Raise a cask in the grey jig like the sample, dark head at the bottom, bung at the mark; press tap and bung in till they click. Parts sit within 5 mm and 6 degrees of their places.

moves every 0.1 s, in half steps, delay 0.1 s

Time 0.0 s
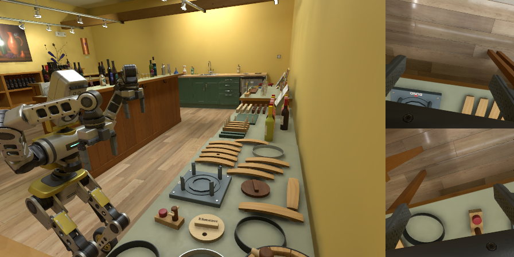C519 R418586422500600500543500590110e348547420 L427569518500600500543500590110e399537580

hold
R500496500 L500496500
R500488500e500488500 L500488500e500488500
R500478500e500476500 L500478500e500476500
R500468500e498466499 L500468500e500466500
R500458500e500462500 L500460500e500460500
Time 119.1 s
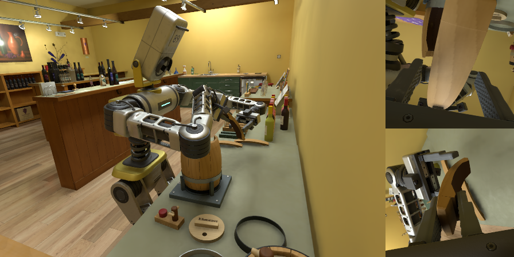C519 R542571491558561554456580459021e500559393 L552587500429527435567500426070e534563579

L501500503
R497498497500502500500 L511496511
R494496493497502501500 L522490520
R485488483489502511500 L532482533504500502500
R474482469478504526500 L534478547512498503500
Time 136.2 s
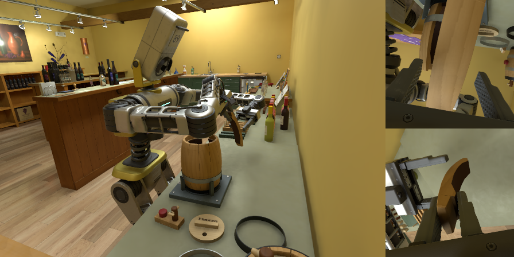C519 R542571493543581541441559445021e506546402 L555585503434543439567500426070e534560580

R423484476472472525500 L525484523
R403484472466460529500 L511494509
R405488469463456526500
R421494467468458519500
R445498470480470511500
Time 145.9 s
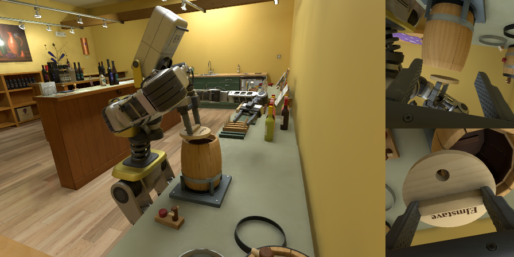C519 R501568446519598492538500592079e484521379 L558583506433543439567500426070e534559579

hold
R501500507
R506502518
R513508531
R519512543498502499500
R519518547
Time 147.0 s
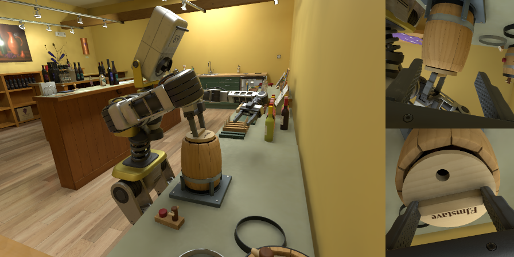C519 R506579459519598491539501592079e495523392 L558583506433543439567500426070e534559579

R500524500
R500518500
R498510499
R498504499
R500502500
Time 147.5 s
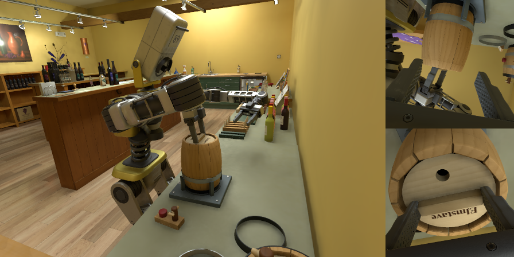C519 R506583459519598491539501592079e496525391 L558583506433543439567500426070e534559579

R500502500500500500514
hold
hold
hold
R500498500
R500486500
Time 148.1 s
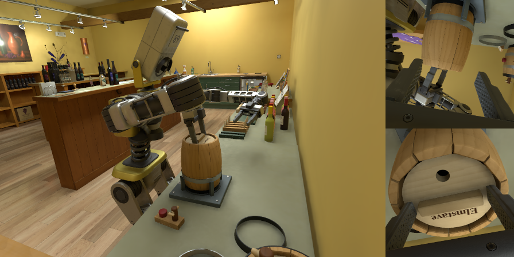C519 R506583459519598491539501592093e496525391 L558583506433543439567500426070e534559579

R498470499
R498452495
R497442486502500501500
R501456457504502502500
R503482425505504504500
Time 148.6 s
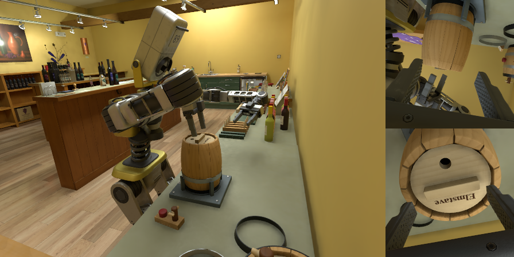C519 R505572456519598492539500592093e491521386 L558583506433543439567500426070e534559579

R506506394507506505500
R508520373508506506500
R508532362508506506500
R506540362507506505460e375558421
R506546362506506507460e375552441
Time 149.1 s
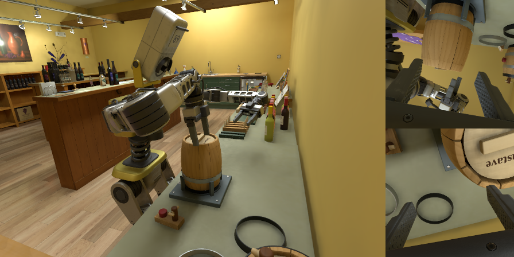C519 R507576425514599499544495590093e463536361 L558583506434543439567500426070e534559579

R507552364508506508460e384548460
R508562367508506506479e401540478
R509568371507506505500
R508578378505506504500
R509588386505506504500
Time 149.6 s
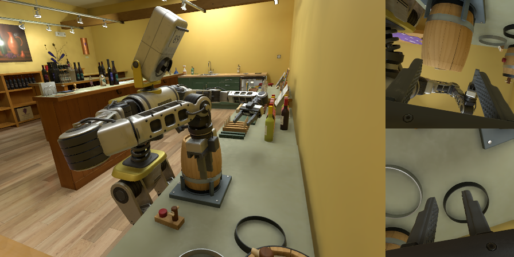C519 R509595386508599506549491586032e438547354 L558583506434543439567500426070e534560579

R508598404505504504500
R508600425503504503500
R506586455
R504566480
R503538493
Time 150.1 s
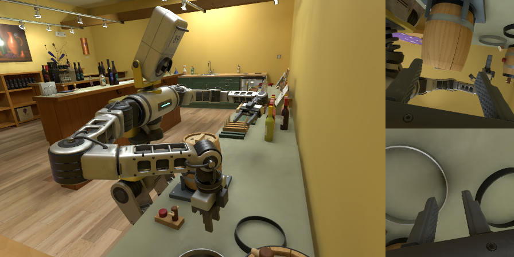C519 R509618369505599509552489585032e436553354 L558583506434543439567500426070e534560579

R502516496
hold
hold
hold
R501512503
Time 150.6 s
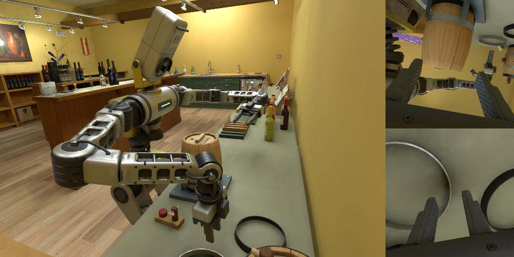C519 R510620368506599509552490585032e436553354 L558583506433543439567500426070e534560579

R501526503
R503546503
R503560503e514512502
R502564505e521510502
R504558506e516514503
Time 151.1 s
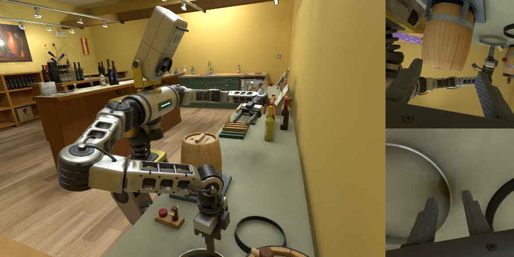C519 R510632370506599509552490585032e439556355 L558583506434543439567500426070e534559579

R503546503
R501530503
R500516500
R500506500500500500468
hold
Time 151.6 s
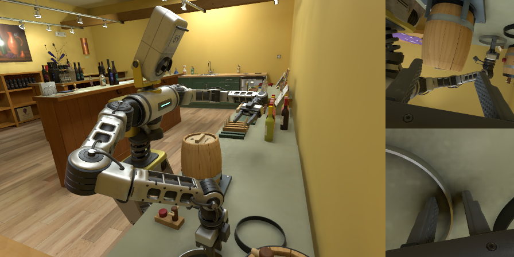C519 R511640370506599509552490585014e441559355 L558583506433543439567500426070e534559579

hold
hold
R500498500
R502486501
R501470503
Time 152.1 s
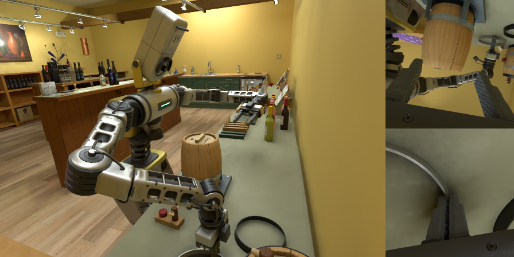C519 R511638370506599509552489585002e441558355 L558583506433543439567500426070e534559579

R505458509
R514452523
R531460550499498502500
R546472576499496502500
R562482600500494500500e584506516
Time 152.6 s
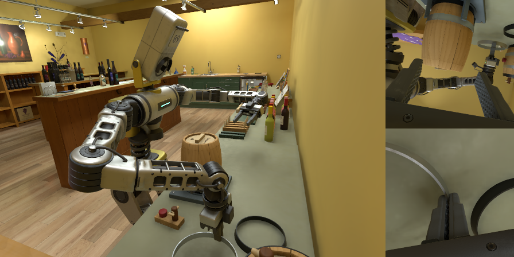C519 R519628383505599509551490586002e447557356 L558583506433543439567500426070e534559579

R572488617500494500500e604506526
R575494625500494500500
R575498625498494499500
R575500625498494499500
R575502625500494500500e610512579
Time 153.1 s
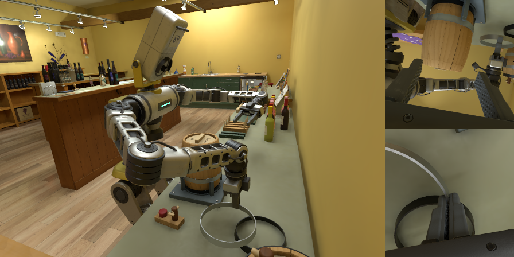C519 R537628413505600509546490588002e476561368 L558583506433544439567500426070e534559579

R575504627500494500500e600510588
R575506625500494500500e593510600
R574508622500494500500e583512611
R568510616498494499500e570510616
R557514596499494497500e550510603
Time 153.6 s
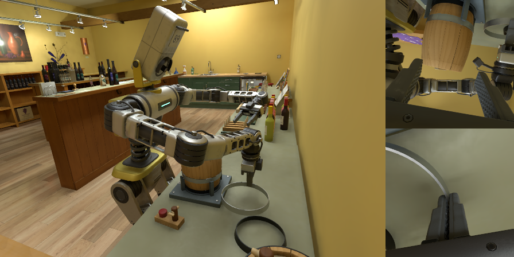C519 R559630449504600509541490591002e501564396 L558583506433543439567500426070e534559579

R543516572e530510582
R528524542e517512557
R514530519500498500500e508514534
R505532504
R500528500
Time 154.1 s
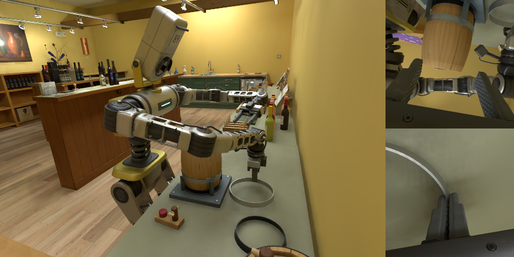C519 R564637458504599510539489591002e505568410 L558583506433543439567500426070e534559579

R501520498
R500512500
R500506500
hold
hold
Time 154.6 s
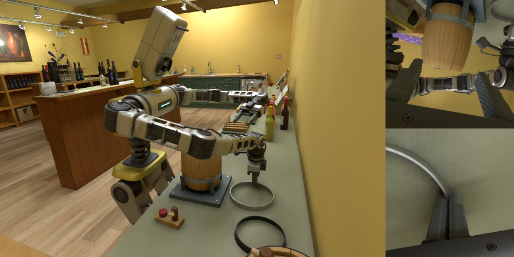C519 R564640458504599509539490591002e505569411 L558583506434543439567500426070e534559579

R500502500502500501528
hold
hold
hold
R498496499
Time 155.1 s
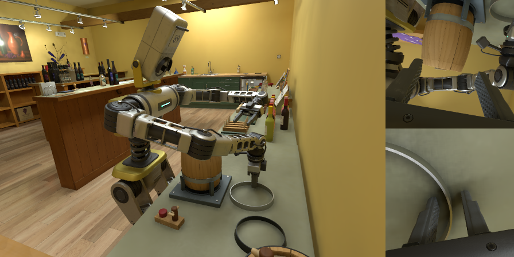C519 R564640458504599510539489591030e505570411 L558583506433543439567500426070e534559579

R498484499
R499470497
R499454493500496500500
R495444485498486499500 L501500498503500499500
R486454470499468497500 L500504489506498496500
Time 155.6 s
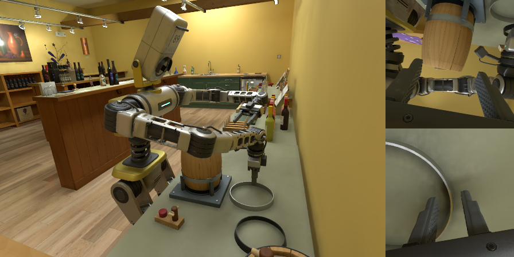C519 R563629455504599509532490594030e505565407 L558583506434545440568501426070e535559579

R479474452498450495500e485476444 L502512475512496492530
R472488432497428492500 L506534455526494485500
R464494420497412492540 L507556436537490479500
R461498412497406492540 L510576420546486474500e531494457
R462500410495404491540 L514590410550482469500
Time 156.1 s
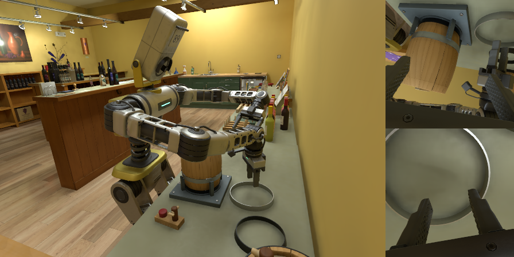C519 R554627435505599510460493591085e497561388 L560597490449572453575510434100e540559572

R463506413495404491530 L515596407550478465500
R465510418497408492500 L515598409549476462500
R470512431496422494500e461496458 L516598411546476463500
R477514447496440494500e471496470 L515594417542476463500
R485514468499464497500e483500484 L513580434531480468500
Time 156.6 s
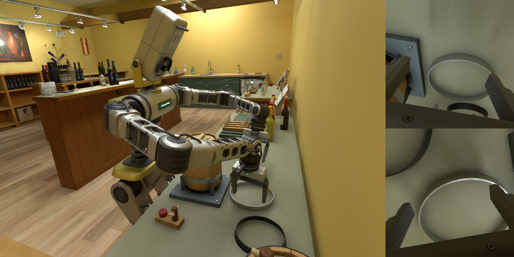C519 R546630417504599510410500543100e485560374 L564623466486597482589505455100e550560547

R493512486500484500500e490500492 L509562452523486475500
R498506495498494499500 L507542473513490486500
L503524488505496493500
R502498501500500500500
hold
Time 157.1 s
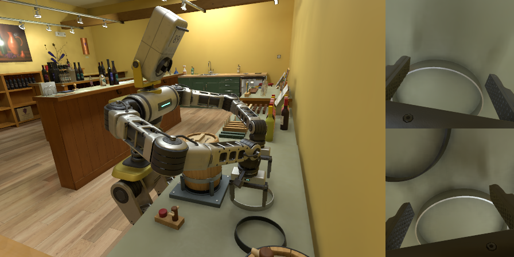C519 R546631416504599509408500539100e484560373 L565631460496599490592500460100e551563535

hold
hold
R499504502 L500504500
R499508502 L498508499
R500520504 L496520494
R501534509 L495534491
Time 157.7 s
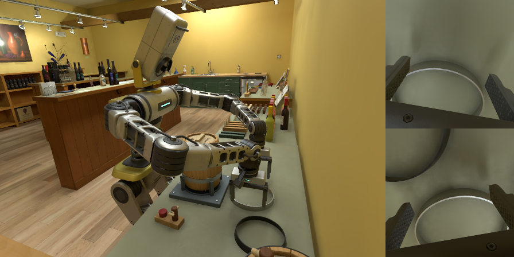C519 R546633416504599510408500539100e484561374 L565633460496599490592500460100e551564534

R502540512 L496540490e497514481
R504536510 L494536489
R507522514 L493522486500498500500
R508510516 L492510484
R505502513 L495502487
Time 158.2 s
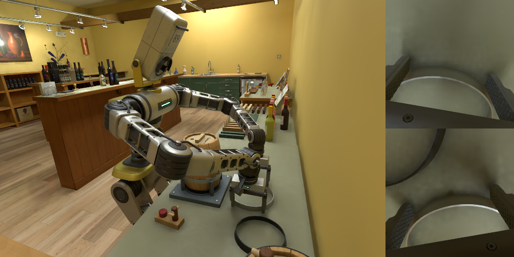C519 R547640419504599510408500539100e487565377 L563640457496599490592500461100e550567530

R502500510
hold
R502498510 L498498490
R502490510 L498490490
R502478510 L495478491
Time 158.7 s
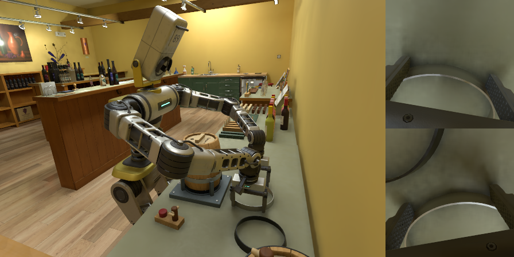C519 R547640419503600508408500539100e487565377 L563640457496600492592501461100e550567530

R502456510 L495456491
R502436510 L495434491
R502412512 L495412491
R499396513 L492396492e510446508
R495384513 L488382493
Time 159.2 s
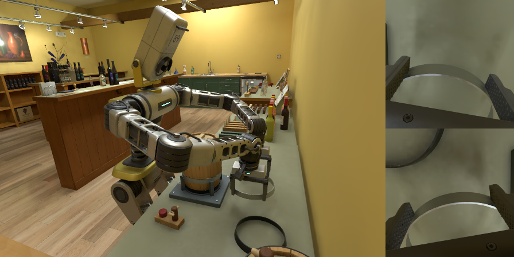C519 R547622420503600508408500539100e486557374 L563622457496600492592500461100e552558532

R492378514e496440490 L484376496
R487376516e495438491 L479376498e502470505
R481376518 L474376500
R470382524504498500500e496470498 L461382505e499432513
R455388529e485448494 L448388511e496424520
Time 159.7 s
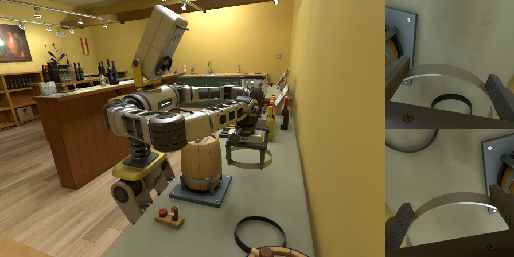C519 R541588422503600508408500539100e484543372 L556587460497600492592500461101e552544535

R437404536 L428404517e493446521
R419420544 L411422525496498500500e493462523
R405448549505498498500 L396448530e493472527
R398472552 L388470533e494482526
R398490552 L390488534e495490522
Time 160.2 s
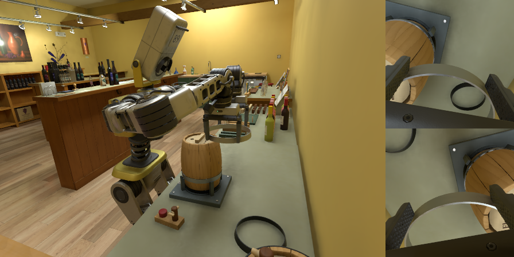C519 R519573431504600508408500538100e477533368 L535573469498600492593499462100e550534542

R403500550 L396500530e496490514
R419504542 L414504524e496488509
R438506535 L430504516
R461504527 L453504508
R477500519 L471502501
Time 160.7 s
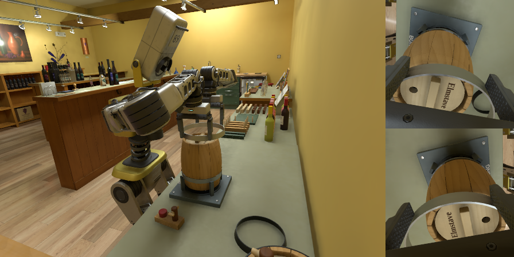C519 R500575439503600508408500538100e474531367 L515574477498600492593499462100e550531544

R492500514 L484500496
hold
R502498510
hold
R502498510
R502506510 L497504492
R502516510 L497516492
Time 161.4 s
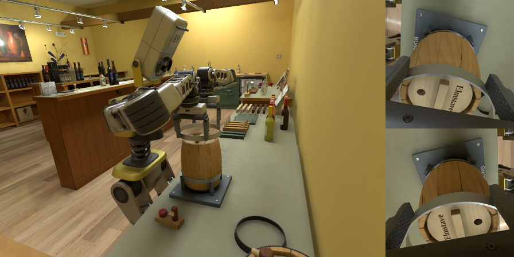C519 R498575440503600508408500538100e474531367 L513575477497600492593500462100e550531544

R502532510 L497532492
R502544510 L497544492
R503554508503498497500 L497552492
R503556508 L499556493
R501552507 L499552493
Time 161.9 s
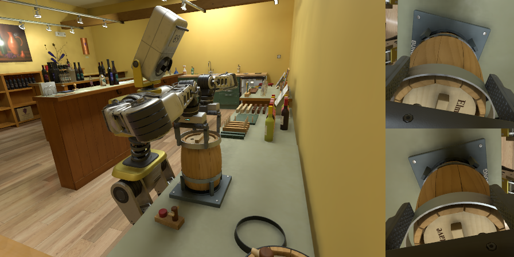C519 R498586440503600508407500538101e476538366 L513586478497600492593500462101e551538544

R501546507 L498546495
R502540505 L498538495
R502532505e500514500 L498532495
R502524505 L498526495
R502518505 L498520495
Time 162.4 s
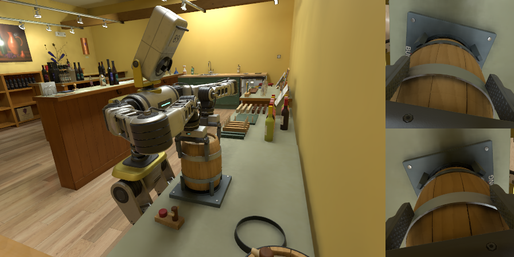C519 R498598440503600508407500538101e476543366 L513598478497600492593500462101e551545545

R502512505 L498512495
R500508504503500499509 L498506495497500501510
R499502502 L501502498
R496500494 L503500508
R492492484 L506492518
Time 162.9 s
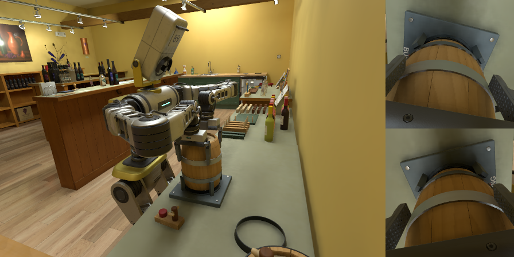C519 R498600440504600509407500538110e475544365 L513600477496599491593500463110e551546546

R489484476 L510482524
R488466471 L512466529
R491448470 L511448531
R495430472 L512430529500498500500
R502426470501502503500 L516422529502492501500e482456538
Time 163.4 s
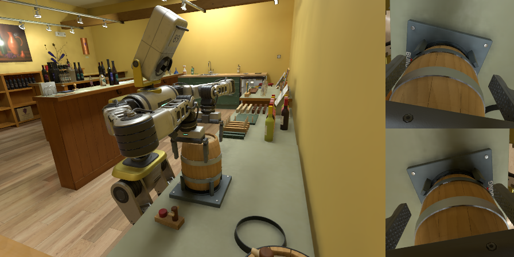C519 R495591433504599510407500538110e465539361 L516591484496599490593500463110e548541556

R526458463502506505500 L528442538504476502500
R553502453502512510500 L540470549506458502500
R575538440503516514500e501520498 L557494565507438505500
R588558431502518516460 L569508579507424503500
R592570426502520516460 L574520588507418503500
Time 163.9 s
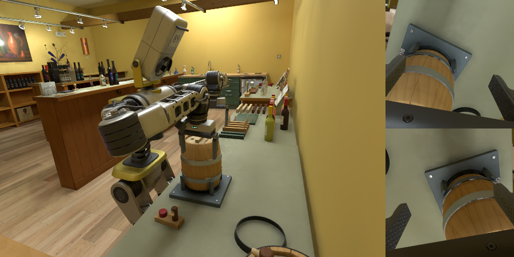C519 R508588420497599512412491546110e463542360 L527580498497600493600503500110e538539575

R593580424502520516460 L576526588510416502500
R590584425500520515460 L575532586508418501500
R586586430499518513462 L570536582507424499500
R572578443500516511500 L556540567507438499500
R555568456499512508500e542526529 L543536548505454498500
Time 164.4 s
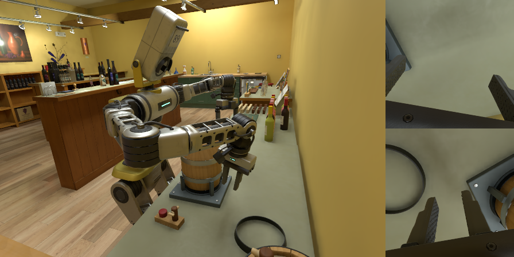C519 R531609401484597516424478561032e474552365 L546589521499600498573502568110e524545590

R535550474498508504500e526516520 L524528525503474499500
R518532488e513510510 L511518511501488498500
R506516496e509506504
L500500500e499498497
R500500500500500500500
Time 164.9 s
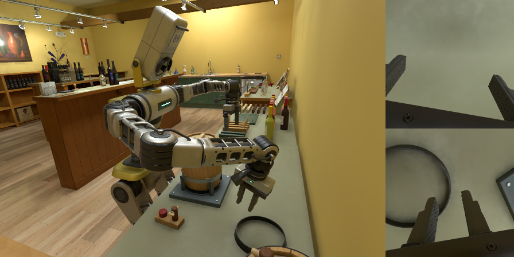C519 R537619395482597516427476564032e478554368 L551594526500600500560500580110e522546592

R500500500
hold
hold
L500500500
R499506502
R497516503
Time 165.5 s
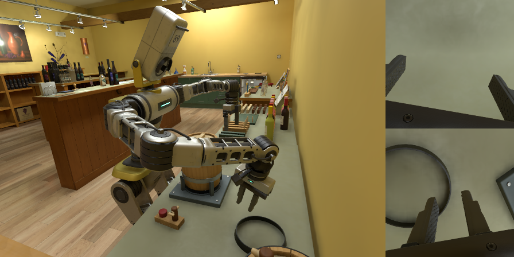C519 R538619395482597516427476564032e479554368 L551594526500600500560500580110e522545592

R494534504
R491552507
R489564511
R489562511
R491550507
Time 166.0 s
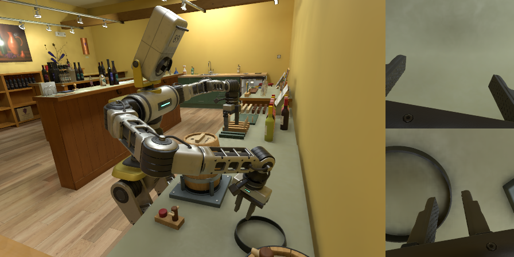C519 R535633398482597516427475564032e478561369 L551594526500600500560500580110e522545592

R493536506
R494522504
R497510501
R500502500500500500468
hold
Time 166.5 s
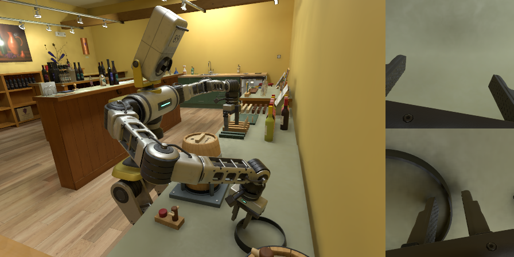C519 R534638398482597516427475564032e478563369 L551594526500600500560500580110e522545592

R500500500
hold
R500492500
R500480500
R500462500
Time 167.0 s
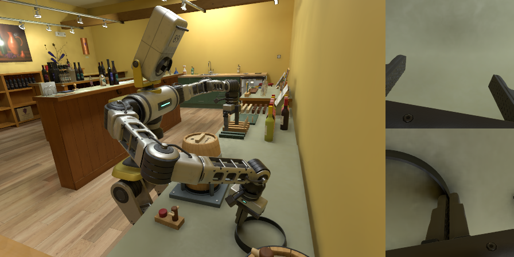C519 R534636398481597517428475564002e478563369 L551594526500600500560500580110e522545592

R502446501
R500426504498502499500e496462490
R499410508e494454489
R496390516498506499500e490448487
R491374527498510499500e491444490 Le503504499
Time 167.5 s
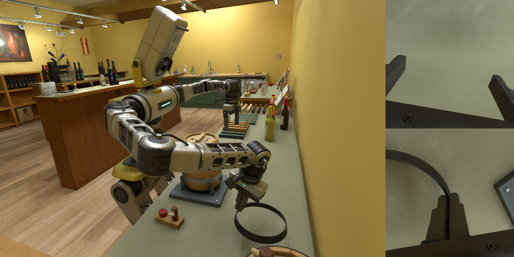C519 R534615400482597516429476566002e476553366 L551594526500600500560500580110e522546592

R484366543498516499500e493444495
R481370561498522499500e501442503
R474384578498526499500e504448506
R469396593498532499500e512448514
R466414607499538497500
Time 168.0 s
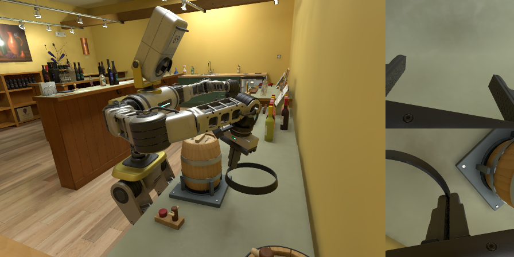C519 R528582418487598518445478581003e476538367 L551594526500600500560500580110e522546592

R463432619501542498500
R460448626501544498500
R458464630502546501500e536452543
R457478632502546501500e540452554
R457492632503546499500e543452564
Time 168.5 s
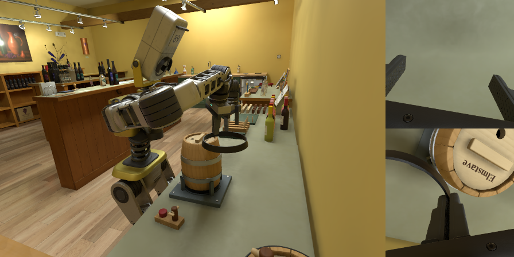C519 R518570448495598521478479595003e485525377 L551594526500600500560500580110e522546592

R461502623504542500500e541458567
R466510605504536500500
R476514579504528500500
R485514550504518502500
R494510526502510501500
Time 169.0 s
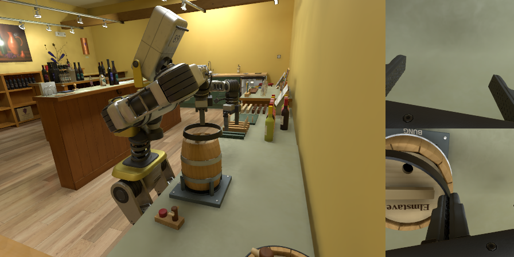C519 R509572476503597524512476596003e493517392 L551594526500600500560500580110e522546592

hold
hold
R502500501
hold
R500504500497500501500
R500512500494500500500
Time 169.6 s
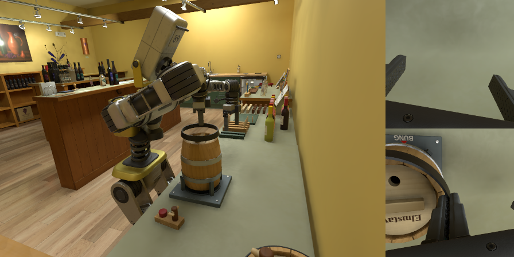C519 R509573477503597524513476596003e494517393 L551594526500600500560500580110e522546592

R500520500494500500500
R499526502496500500500
R499528502497500501500
R500522500
R500514500
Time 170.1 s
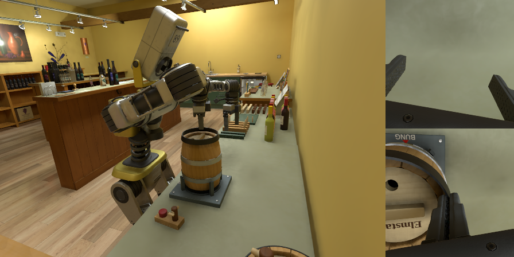C519 R509579477503598521513479597003e496519395 L551594526500600500560500580110e522546592

R500506500
hold
hold
R498500499498500499510
hold
